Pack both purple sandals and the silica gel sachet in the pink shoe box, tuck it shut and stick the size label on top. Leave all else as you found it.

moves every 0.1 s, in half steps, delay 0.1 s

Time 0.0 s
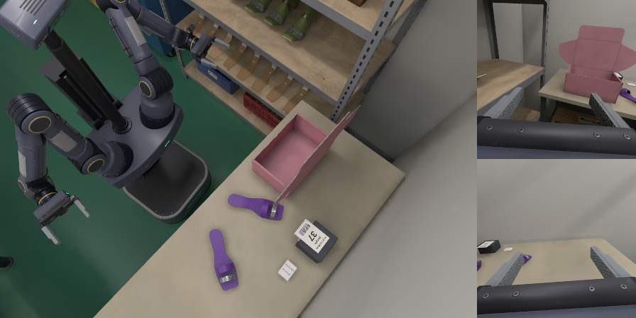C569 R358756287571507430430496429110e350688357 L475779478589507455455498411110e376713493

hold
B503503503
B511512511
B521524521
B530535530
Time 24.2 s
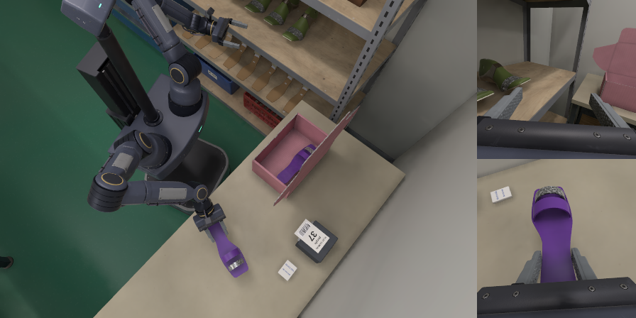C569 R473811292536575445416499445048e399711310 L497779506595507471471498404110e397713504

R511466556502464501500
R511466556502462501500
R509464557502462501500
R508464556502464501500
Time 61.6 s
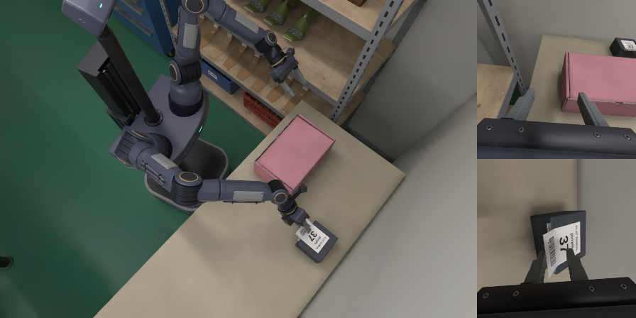C569 R556810296551574456556433452032e451741318 L554776432560559446434499425070e458692469

R497498500500500500468
hold
hold
hold
hold
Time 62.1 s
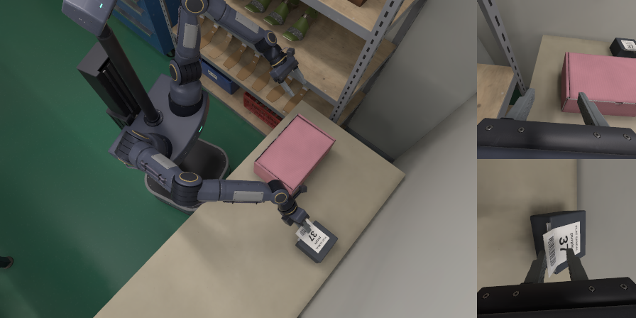C569 R556810296551574456556433452032e451741318 L554776432560559446434499425070e458692469

hold
hold
hold
hold
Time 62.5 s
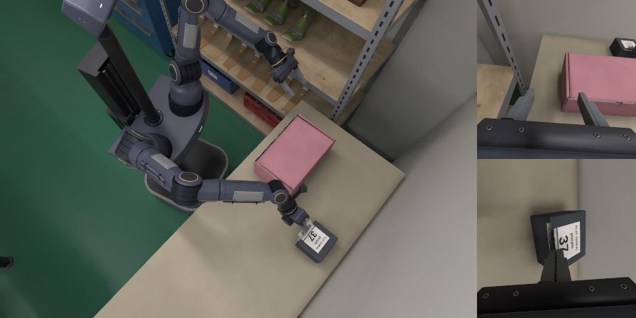C569 R555810296551574456556433451000e451741318 L554776432560559446434499425070e458692469

hold
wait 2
R496484502
R493468505
R487446515
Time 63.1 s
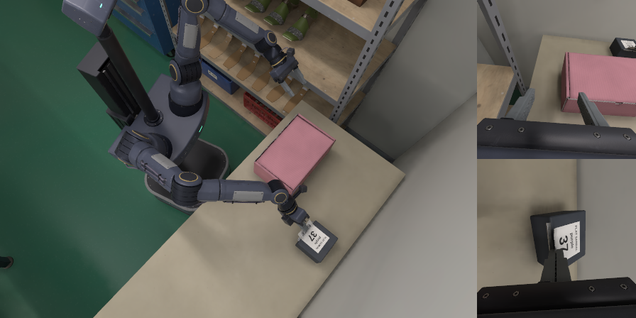C569 R555807296551574456556433451000e450739318 L554776432560559446434499425070e458692469

R484426526498500499500
R480422546
R479430569497500497500
R479438584498500496500
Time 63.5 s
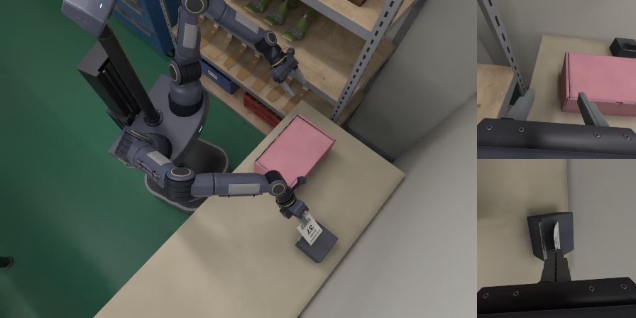C569 R552793303551573456556432452000e446729321 L554776432560559446434499425070e458692469

R479442594497500495500
R482448597495500496500
R486452598495500496500
R491456602497500495500e511480540
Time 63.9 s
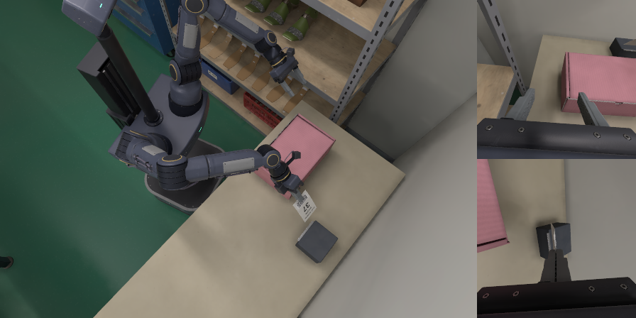C569 R548780326554570453553428455000e444720329 L554776432560559446434499425070e458692469

R494458607497500495500
R496466604495502496500
R497474607495500496500
R495486608497500495500
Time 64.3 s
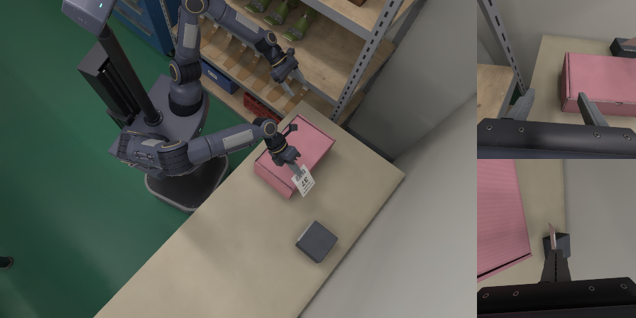C569 R548773346556567451550426456000e448717340 L554776432560559446434499425070e458692469

R494496610
R493506601498500499500
R493514593498500499500
R495512569
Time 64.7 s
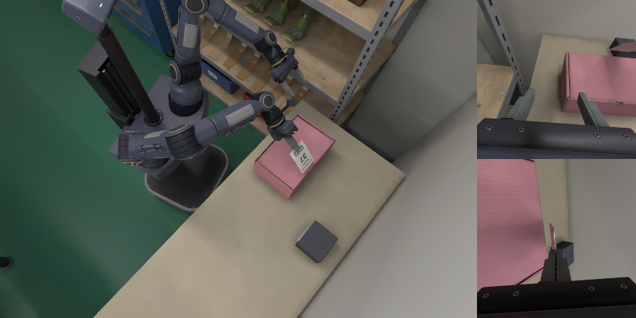C569 R547774369557565450549424458000e454718353 L554776432560559446434499425070e458692469

R497508541
R497502516
hold
hold
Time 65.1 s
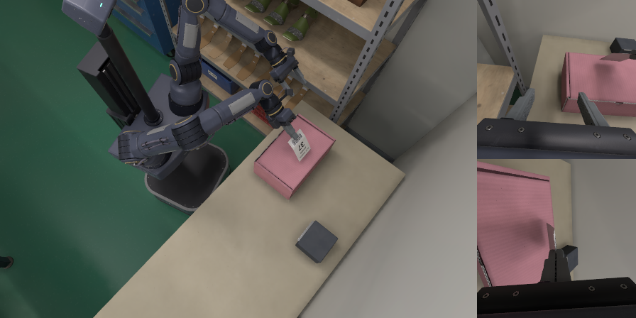C569 R547775377558564450548423458000e455719356 L554776432560559446434499425070e458692469

hold
hold
R496498499
hold
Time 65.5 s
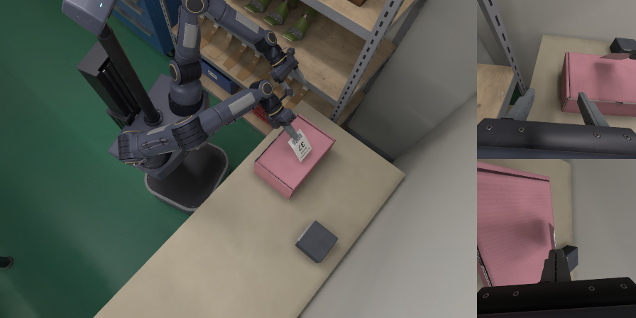C569 R547775377558564450549424458000e455719356 L554776432560559446434499425070e458692469

hold
hold
R497510497
R498524496498498499500
R498534496
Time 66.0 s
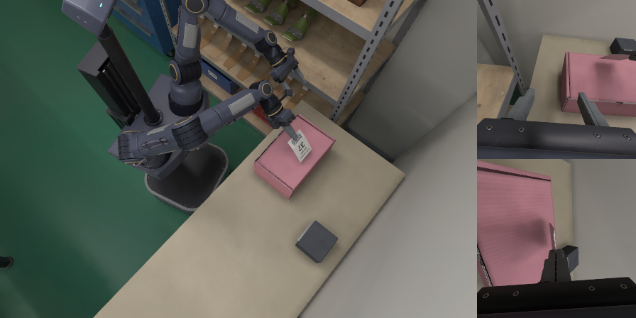C569 R547778377558564450549423458000e456719356 L554776432560559446434499425070e458692469

R497536500
R489536507
R483534511
R481532513
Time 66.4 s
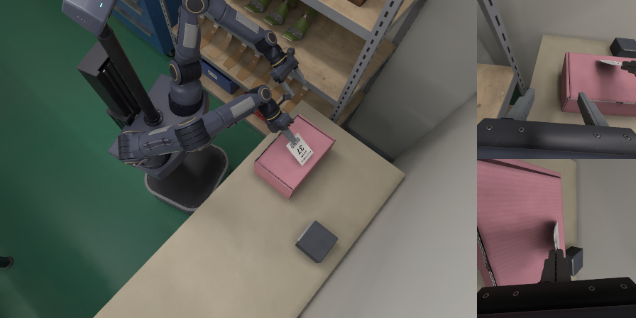C569 R545786378558564450549423459000e457721357 L554776432560559446434499425070e458692469

R483534511
R485534508
R489530507
R492526504
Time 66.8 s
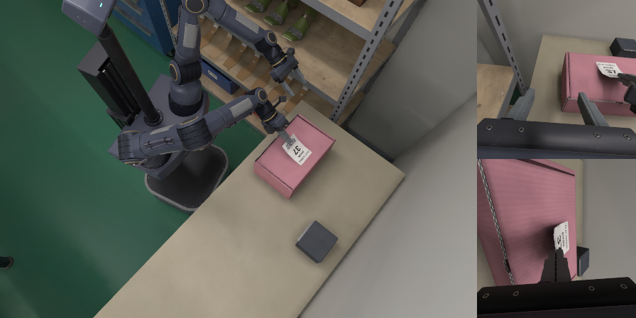C569 R543793380558564450549423459000e459723358 L554776432560559446434499425070e458692469

R493522502501500498513
R494512501
hold
hold
